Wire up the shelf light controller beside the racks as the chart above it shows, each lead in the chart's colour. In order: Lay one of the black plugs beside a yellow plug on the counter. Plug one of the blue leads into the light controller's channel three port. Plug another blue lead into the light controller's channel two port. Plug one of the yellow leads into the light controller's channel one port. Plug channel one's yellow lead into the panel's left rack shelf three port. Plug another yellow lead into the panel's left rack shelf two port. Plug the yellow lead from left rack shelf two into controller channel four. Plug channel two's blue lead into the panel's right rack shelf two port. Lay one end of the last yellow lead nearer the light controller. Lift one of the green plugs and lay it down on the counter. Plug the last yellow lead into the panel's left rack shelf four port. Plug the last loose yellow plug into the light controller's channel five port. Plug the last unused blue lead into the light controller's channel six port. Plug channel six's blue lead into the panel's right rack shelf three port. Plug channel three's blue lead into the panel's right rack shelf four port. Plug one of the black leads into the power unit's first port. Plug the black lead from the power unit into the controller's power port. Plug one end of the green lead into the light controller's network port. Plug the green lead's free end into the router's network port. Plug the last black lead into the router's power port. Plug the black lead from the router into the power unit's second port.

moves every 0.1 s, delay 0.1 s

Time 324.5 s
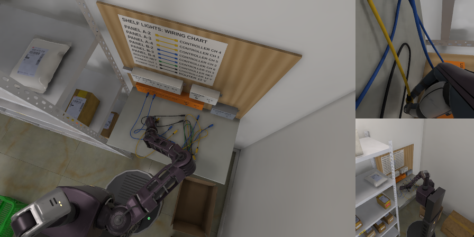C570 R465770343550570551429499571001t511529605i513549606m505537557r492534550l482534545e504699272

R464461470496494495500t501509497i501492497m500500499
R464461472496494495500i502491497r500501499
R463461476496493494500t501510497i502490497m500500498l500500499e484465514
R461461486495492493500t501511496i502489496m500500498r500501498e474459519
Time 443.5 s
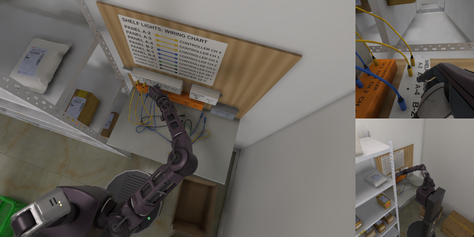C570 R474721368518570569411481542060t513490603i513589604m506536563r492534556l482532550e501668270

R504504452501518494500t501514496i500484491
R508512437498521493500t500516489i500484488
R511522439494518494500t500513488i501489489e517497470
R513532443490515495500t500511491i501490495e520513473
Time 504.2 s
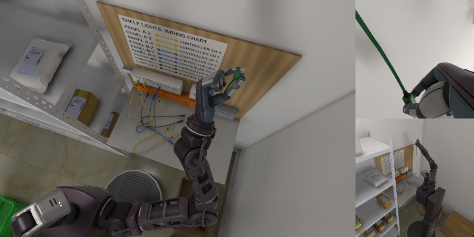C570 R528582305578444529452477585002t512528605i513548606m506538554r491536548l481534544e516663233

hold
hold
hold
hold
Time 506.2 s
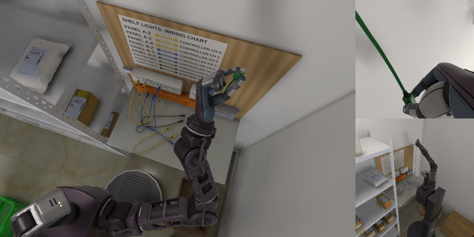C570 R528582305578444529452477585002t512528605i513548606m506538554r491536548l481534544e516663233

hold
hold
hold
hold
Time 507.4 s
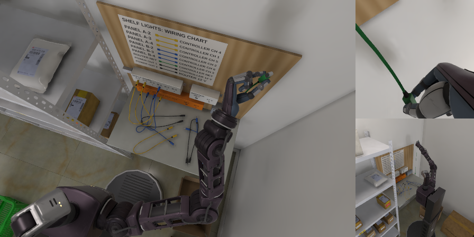C570 R550596310588460525464477590002t512528605i513548606m506538554r491536548l481534544e517666234

R536532512496504509500t502511497
R536533512496504509500
R535536513495504510500
R533537513495504510500
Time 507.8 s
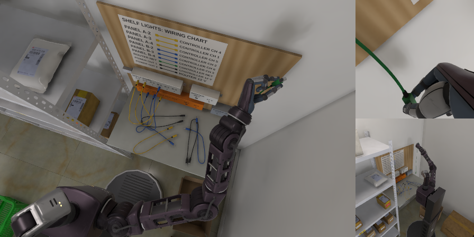C570 R565609315594473522471478593002t512528605i513548606m506538554r491536548l481534544e518669236

R533539513495505510500
R532541512494505510500e499503509
R521544510489504509500e500503503
R507545505484502507500t502512496
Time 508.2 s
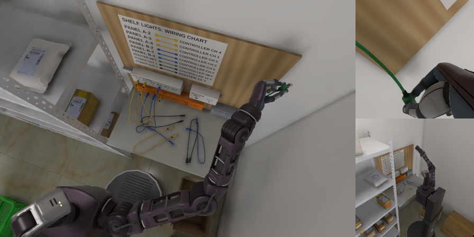C570 R579626320598488518480482596002t512528605i513548606m506538554r491536548l481534544e518672240

R493548491479499503500t502514496i502488496r500500499
R485548477477497499500t502515495i502486495m500500499l501501499
R480548465476495496500t502516495i503484494
R478546460475495494500t502517494i503482493
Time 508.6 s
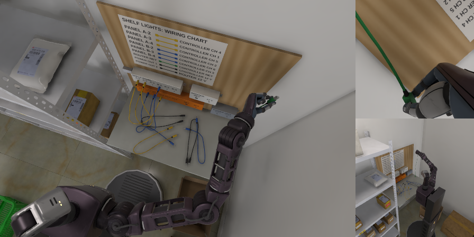C570 R577646316598496521480509598001t513529605i513548606m506538553r491536548l482535543e520676232

R477546459475495495500t502519493i504481492
R477546460475495496500
R479548463475495498500
R480549464475495499500t504519493
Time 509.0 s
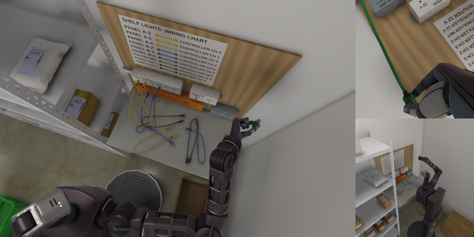C570 R568665300596498529475542587001t512529605i513548606m506538553r491536547l482535543e521684213

R481549465476495501500
R481550465477494503500
R482549466478494504500
R483549465479494506500e491512471
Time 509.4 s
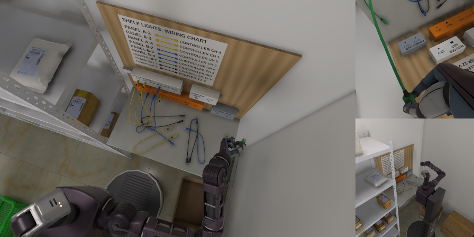C570 R561685286593510535468566568001t513529605i513547606m506538553r491536547l482535543e519689199

R484549463480495508500e489513473
R483548463481495510500e488512475
R475545470482492510500e489508477
R465542479484488510500e490497479
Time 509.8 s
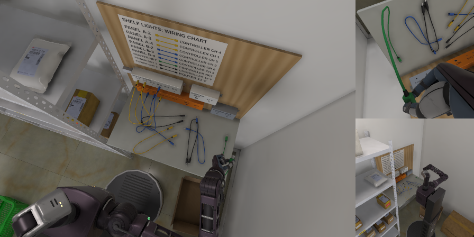C570 R554705272588530536455577545001t513529605i513547606m506538553r491536547l482535543e515694189

R457537497486483510500e496491491
R455530515488480510500
R463528534490479513500
R477527546492481516500
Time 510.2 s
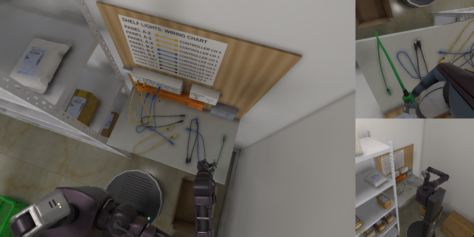C570 R537720273573548549437576519001t513529605i513547606m506538553r491536547l482535543e513692185

R498528552494487518500
R515528550495495518500
R529533543496501518500
R534536536498505518500
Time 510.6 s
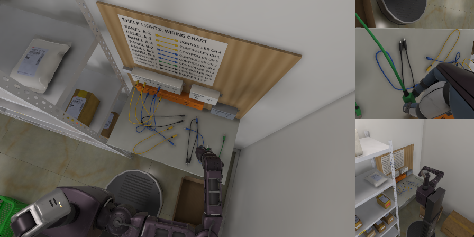C570 R537732293551568553419558503001t513529605i513547606m506538553r491536547l482535543e520690204

R531542533499507517500t501519493
R524547534501507516500
R519552532503508514500
R518553529505510511500
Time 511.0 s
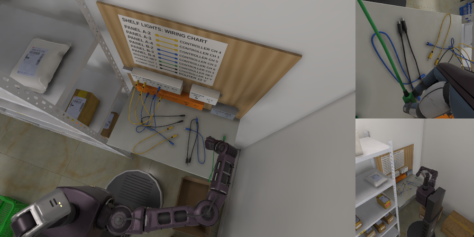C570 R549750306537579549408537509001t512529605i513548606m506538553r491536547l482535543e522694226

R516555528506513506500
R513553528506515501500
R509541523506513497500
R506526516504509495500
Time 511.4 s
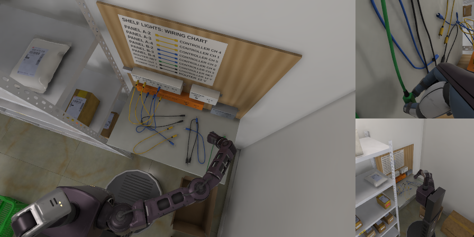C570 R555771317538578549408528527001t512529605i513547606m506538553r491536547l482535543e517707245

R503511508
R501503502501502498500
Rt502514496i502486495
Rt502510497i502490496
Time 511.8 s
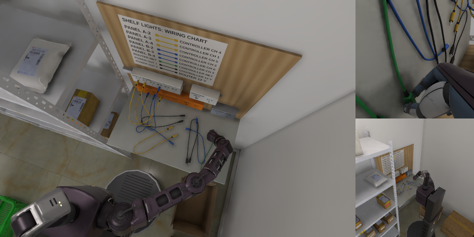C570 R557776321544575549411531533001t512529605i513547606m506538553r491536547l482535543e514712250

hold
Rm500500501
Rl500499501
R499498499
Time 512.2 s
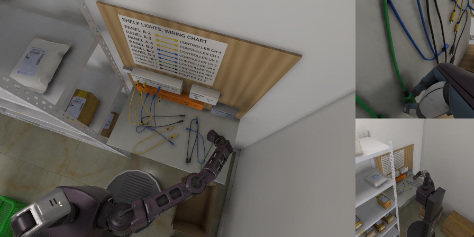C570 R557776321544575549411531533002t512528605i514548606m506538553r491536547l482535543e514712250

hold
hold
hold
Rt501505499i501495499
Rt500499500i500499500
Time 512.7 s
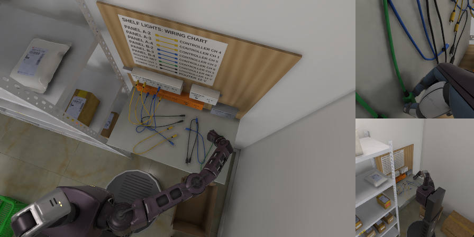C570 R557776321544575549411531533002t512528605i514548606m506538554r491536547l482534544e514712250

Rt500498500i500502500
Rt500496500i499504500
Rt500492499i499509499m500500502r500500501l500500501
Rt500494500i499509499m500499504r500499504
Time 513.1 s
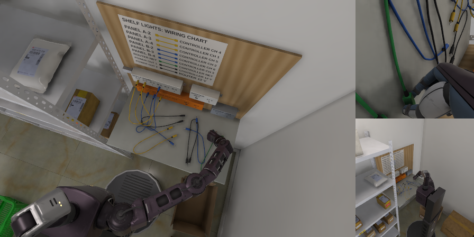C570 R557776321544575549411531533006t512525605i513551606m506538554r491536547l482534544e514712250

Rt500497500i499509499m500500504r500499503l501499504
Rt500501500i499506499m500499505r500497504l500499503
R498496499m500499504r500498503l500500503
R498491499r500499503l500500502
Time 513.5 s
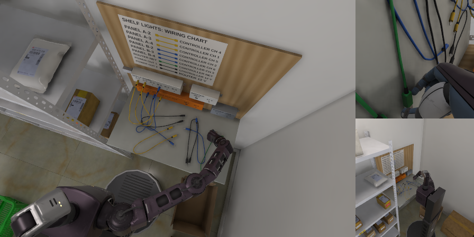C570 R557776321544575549411531533014t512521605i512559604m506537559r492534552l482533547e514712250

R496486499501502500500i500499501m500500502e508487487
R492485499503507501500i500497501
R480485499505512502500i500496501r500500501l500500501
R463485502506516503500
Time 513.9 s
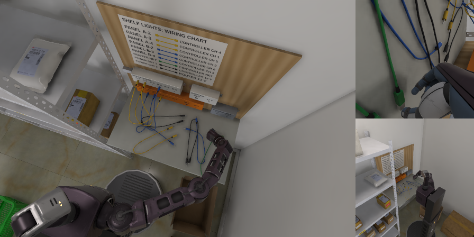C570 R555771321547575548413529540013t512522605i512559605m506536562r492533554l482533549e517708245

R452485504507516503500r500501501
R451488506506513503500e506478485
R456492506505510503500e503477496
R460494506503509503500e501484502
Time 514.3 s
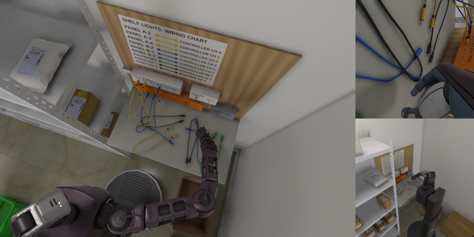C570 R539766322554572543422523558012t512522605i512557606m506536562r492534555l482533549e521700233

R460496506503508503500e500497502
R457497507503509502500e499512500
R455497508504510502500
R452497509505511502500
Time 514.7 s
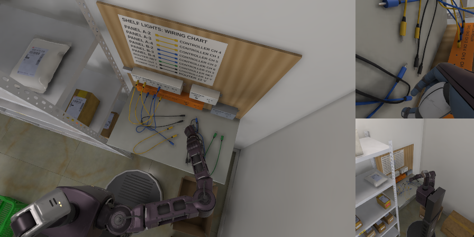C570 R523765325557572540429518568012t512522605i512557606m506536562r492534555l482533549e521698234

R444498511506513502500
R436501513507516503500
R435506514508520503500
R442510513508520504500e477535538
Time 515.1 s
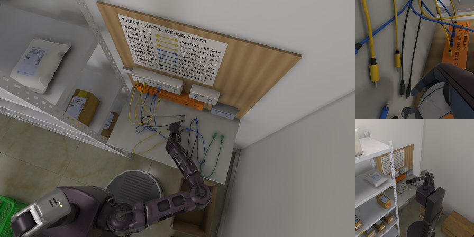C570 R500765330561571534443510581012t512522605i512557606m506536562r492534555l482533549e519708239

R460512508507517503500e480527529
R480510504505512502500
R493506500503507501500
R498502500
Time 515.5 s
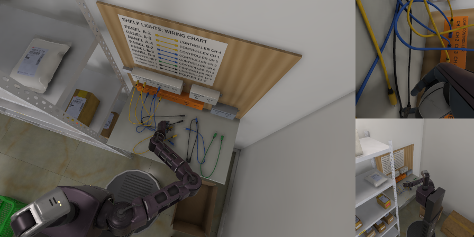C570 R487769333565571527462501592012t512522605i512557606m506536562r492534555l482533549e511720251

hold
hold
hold
hold
R499508499503500501500
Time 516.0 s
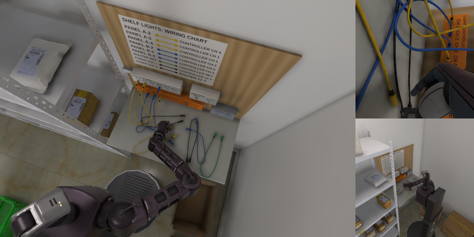C570 R487769333565571526463500593012t512522605i512557606m506536562r492534555l482533549e511721252

R499516498506500502500
R499518498506501502500
R499514499
R499510500
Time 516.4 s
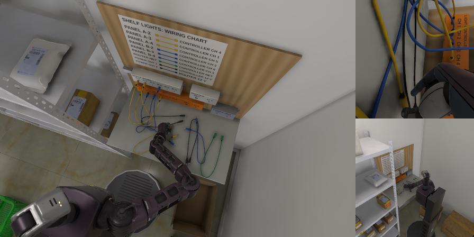C570 R487775333564571530463493593012t512522605i512557606m506536562r492534555l482533549e510724249

R499508500
hold
R499502500
Rt503500500
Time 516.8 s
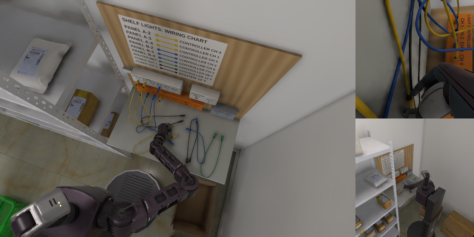C570 R487777333564570531463493593012t510522605i512557606m506536562r492534555l482533549e509726249

R499501500
Rt504500500
R499502500
Rt505500500
Rt503505500i501494500l501499501
R499502500
Rt503505500i501494500
Rt503505500i501493500
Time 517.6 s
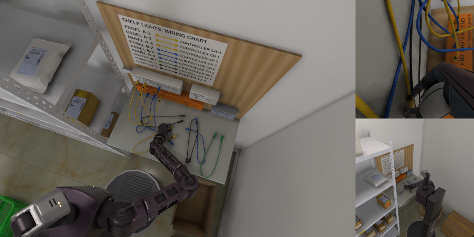C570 R487777333564570531463493593008t510524604i513553606m506536562r492534555l482533550e509726249

Rt503505500
Rt502505500i501492499
Rt502505500i501491499
Rt502503499i501493498
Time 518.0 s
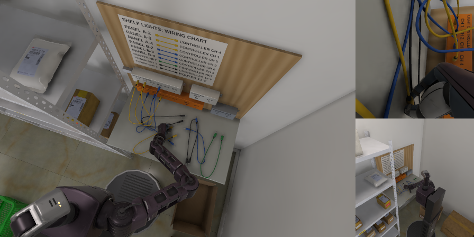C570 R487777333564570531463493593003t510528605i513549607m506536562r492534555l482533550e509726249

Rt503507497i502489496m500500498r500500499l500500498
Rt503509497i502488496m500500497r500500497
R500501499i502488496l501500498
R500499499m500500497l501500498
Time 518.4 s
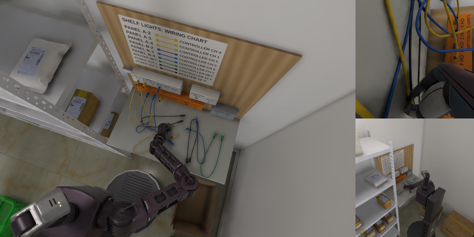C570 R487777333564570531463493593001t511528604i513548606m506537560r492534553l482533549e509726249

Rm500500497r500500498
hold
R499499500t501506499i501492498m500500497r500500498l500500498
Rt501505499i501493498
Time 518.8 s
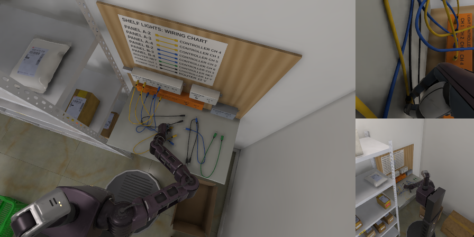C570 R487777333564570531463493593001t511528604i513548606m506537557r492534551l483533547e509726249

Rm499500500r500501499l500501499
R499499500t501507498
R499497500i501494498
R498493499500499500500
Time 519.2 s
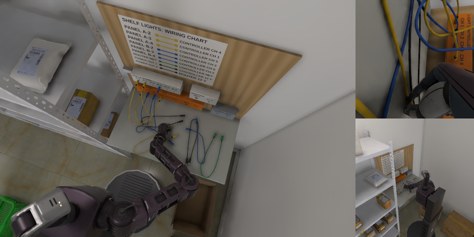C570 R487777333564570530463493593002t511527605i513547606m505537556r492535550l482534546e509726249

R496484498499495499500
R494473498498491498500
R491460498497489497500
R487449499497488497500e512467503
